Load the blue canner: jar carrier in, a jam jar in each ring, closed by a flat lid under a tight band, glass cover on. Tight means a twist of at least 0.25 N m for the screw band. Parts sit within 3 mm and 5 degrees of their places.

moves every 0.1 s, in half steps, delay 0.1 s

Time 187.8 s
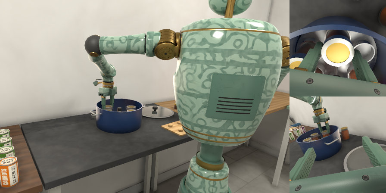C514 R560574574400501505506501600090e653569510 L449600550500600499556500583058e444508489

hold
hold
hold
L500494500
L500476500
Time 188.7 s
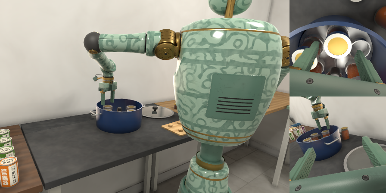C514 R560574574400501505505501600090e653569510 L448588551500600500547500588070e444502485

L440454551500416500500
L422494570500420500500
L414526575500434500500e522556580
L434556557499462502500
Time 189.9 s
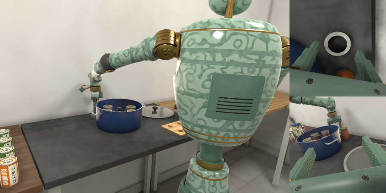C514 R560574574400501506506501600090e653569510 L426613570500600500481500598070e457529512

hold
hold
hold
L500520500
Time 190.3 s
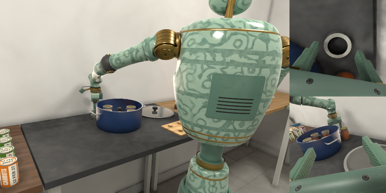C514 R560574574400501505505501600090e653569510 L426614570500600500481500598070e457529512

L501540498
L503536499
L500520500
L500508500
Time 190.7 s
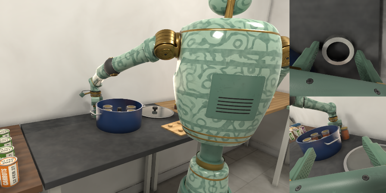C514 R560574574400501506506501600090e653569510 L426621570500600500481500598070e461534516

hold
hold
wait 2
L500498500500500500460
L500498500500500500460
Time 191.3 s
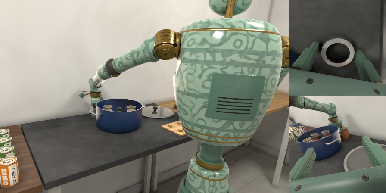C514 R560574574400501505506501600090e653569510 L426622570500600500481500598069e461534516

L500498500500500500460
L501498498500500500490
L501496498500500500490
L500478500500500500490
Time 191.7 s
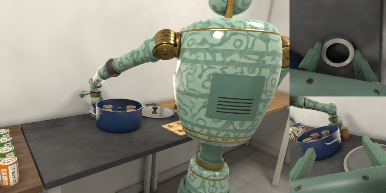C514 R560574574400501505506501600090e653569510 L426621570500600500481500598058e461534516

L500452500
L504416502
L509388504500496500500
L519376512500478500500
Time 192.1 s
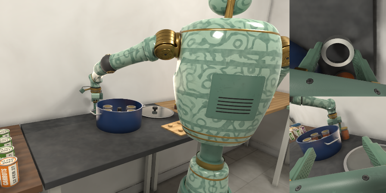C514 R559574574400501505505501600090e653569510 L426608571499600500481500598058e453524508

L532378522501460498500
L551404534499450497500
L566438544498450499500e507480525
L576478552500468500500
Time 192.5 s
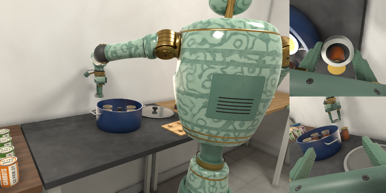C514 R560574574400501505505501600090e653569510 L435585576500600500452500588057e451516508

L573510553
L550536535
L524544516
L507536503
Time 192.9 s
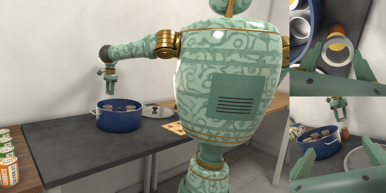C514 R560574574400501505506501600090e653569510 L448589585500600500445500583057e455520515

L503522499
L501510498500500500500
hold
hold
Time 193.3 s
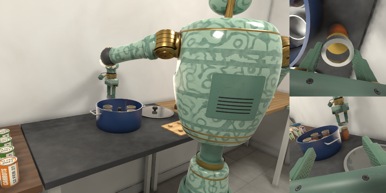C514 R560574574400501505506501600090e653569510 L448593586500600500445500583057e456521516

hold
hold
L500522500
L501542498499500497500
L503538499
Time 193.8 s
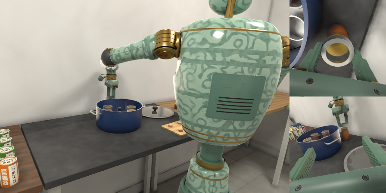C514 R560574574400501506506501600090e653569510 L448598585501600499445501583057e457523517

L500522500
L500508500
hold
L501500498
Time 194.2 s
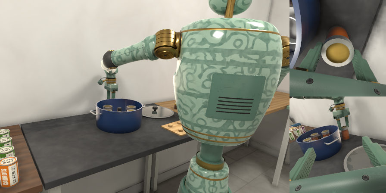C514 R560574574400501505505501600090e653569510 L448601586501600499445501583057e458525518

hold
L501500498501504498500
L501502498501526498500
L500504500500552500500
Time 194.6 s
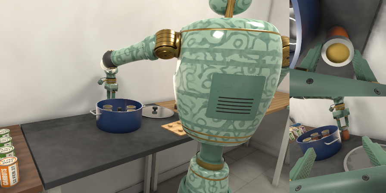C514 R560574574400501505505501600090e653569510 L448601585501600500451501587057e458525517

L500504500500578500500
L502506501500596500500
L503506499498602499500
L503506499498604499500
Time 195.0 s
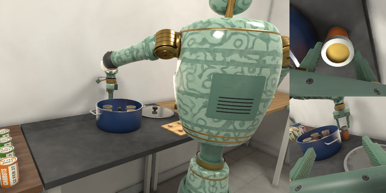C514 R560574574400501505505501600090e653569510 L448601585500600500515500599057e459526517

L501506498498604499500
L501506498498604499500
L501506498498604499500
L501506498499604502500e500500500
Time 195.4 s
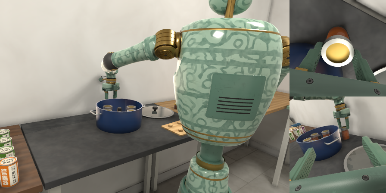C514 R560574574400501505506501600090e653569510 L448601586500600499580500560057e459527517

L502506496499604502500
L502506496497604501500
L499506497497604501500
L499506497499604502500
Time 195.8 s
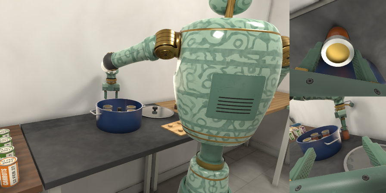C514 R560574574400501506506501600090e653569510 L448601586500600500599500486057e459527517

L499506497499604502500
L499506497499604502500
L499506497499604502500
L499506497499604502500
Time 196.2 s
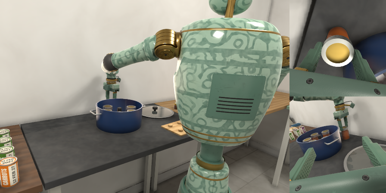C514 R560574574400501506506501600090e653569510 L448602586499600500561501421057e459528516

L498506499499604502500
L498506499499602502500
L498506499500596500500
L498506499502582501500e496498498
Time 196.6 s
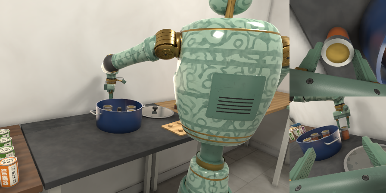C514 R560574574400501505506501600090e653569510 L448602586500600500490500400057e459529516

L498506499502550501500
hold
hold
hold
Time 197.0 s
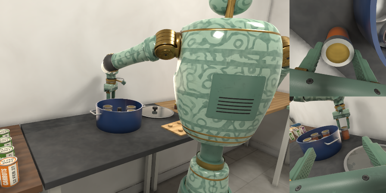C514 R560574574400501505506501600090e653569510 L448602586500600500469500405057e459529516

L498482499
L501454498
L504412500
L512382498
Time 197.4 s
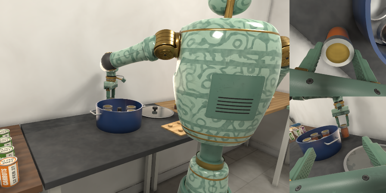C514 R559574574400501505505501600090e653569510 L448593585500600501469501405057e456525514

L520366497
L534368496500498500500
L554392494500488500500
L575420491500470500500
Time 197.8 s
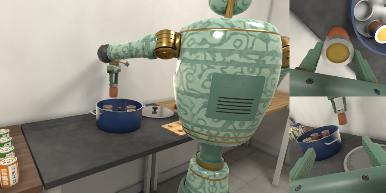C514 R559574574400501505505501600090e653569510 L455566585499600501473501404057e452515512

L600458489499438497500
L616486486499408497500
L626500486498392499500
L631502486498390499500
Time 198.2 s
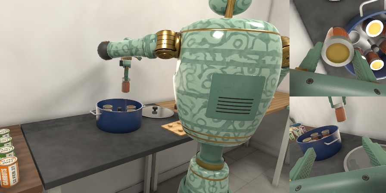C514 R559574574400501505505501600090e653569510 L479562582499600500533500406057e454513515

L632504484501390498500
R498498499 L632504484501390498500
R478498500 L632504484499390497500
R454500503 L632504484499390497500
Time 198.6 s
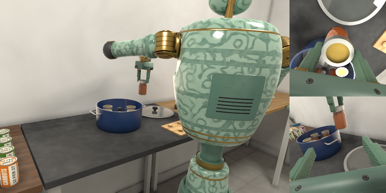C514 R558574574400501505505501600090e652569511 L507563579499600499592500461057e460512525

R422500505 L627504485499392497500
R403500504500498500500 L620504486501394498500
R413500501 L595502489500402500500
R437500500 L568500493501418498500
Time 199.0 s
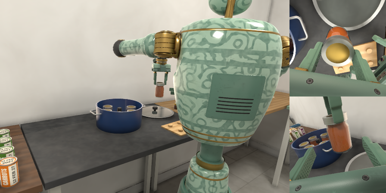C514 R540574575400501504504501600090e637567515 L532565576500600499593501537057e471509537

R463498500 L543498494501452498500
R478498500 L526496495
L512496498
R498500499
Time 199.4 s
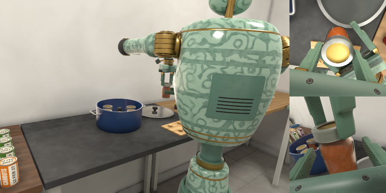C514 R534574576400501504504501600090e633565516 L538565575501600499583500556057e475508540

L501498498500498500500
hold
hold
R501500498500500500460
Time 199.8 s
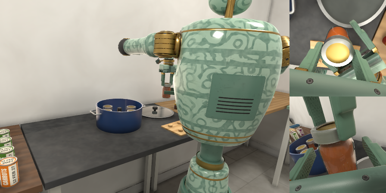C514 R534574576400501504504501600090e633566516 L538565575501600499582500557057e475508540

R501500498500500500460
R500498500500500500460
R500498500500500500460
R501498498500502500490 L501496498500506500500
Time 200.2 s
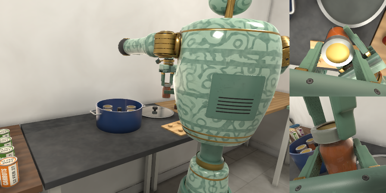C514 R534574576400501504504501600057e633565516 L538565575501600499582500557057e475508540

R501498498500502500490 L501498498500526500500
R501500498500500500490 L501498498500550500500
L500498500500576500500
L500498500500594500500
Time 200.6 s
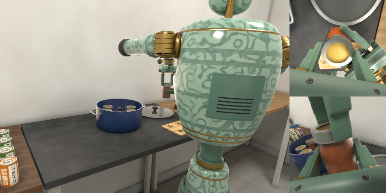C514 R534574576400501505505501600057e633566516 L538565575501600499597500524057e475510540

L500498500500600500500
L499498497500600500500
L499498497499600502500e506524500
L498498499499602502500
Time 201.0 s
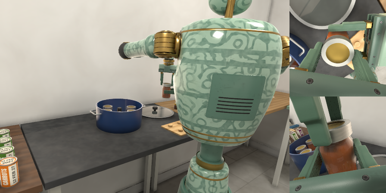C514 R534574576400501505505501600057e633566516 L538565575500600498587499451057e476515539

L500498500500602500500
L500498500502600501500
L501498498501600503500
L498498499501600503500e508528497
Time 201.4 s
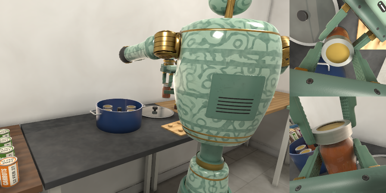C514 R534574576400501505505500600057e633566516 L538566575499600499528499404057e477519539

L498498499502600501500
L498498499502602501500
L500498500501602503500
L500498500501602503500
